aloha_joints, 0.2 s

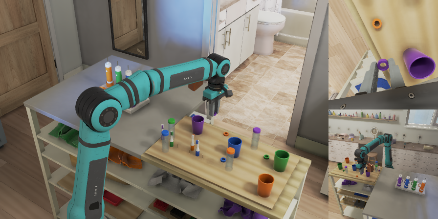R joints 20 8 89 0 83 -95, 702 -230 974, 0 -1 -100, -97 25 0, 21. Base. Camera -548 -732 1856, 72 43 -55, 51 -86 -1
[0.342, 0.140, 1.551, -0.007, 1.447, -1.656, 0.20, 0.000, 0.000, 0.000]

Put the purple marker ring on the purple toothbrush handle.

[0.239, 0.111, 1.546, -0.001, 1.484, -1.555, 0.14, 0.000, 0.000, 0.000]
